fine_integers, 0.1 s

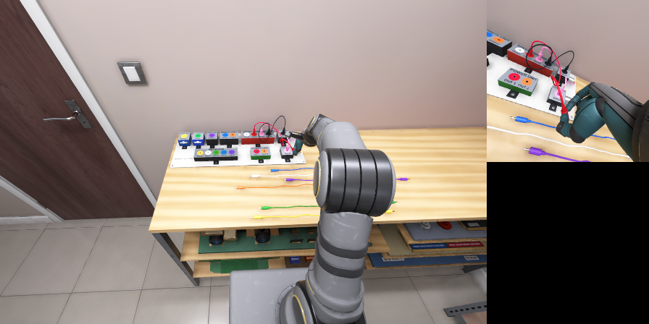R 558 -63 119, -1 23 -97, 94 -33 -9, 2, tips 15 28 90, 15 48 92, 5 37 53. Base. Camera 19 155 646, 68 -3 -73, -4 -100 0
55794,-6268,11917,-24052,-16904,-1817,180,1477,2816,9044,1530,4785,9165,507,3728,5305,0,0,0

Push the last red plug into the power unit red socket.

58503,-638,13554,-21511,-16587,-5448,0,1554,3606,8686,1643,4039,8740,507,3730,5296,10,3,-1
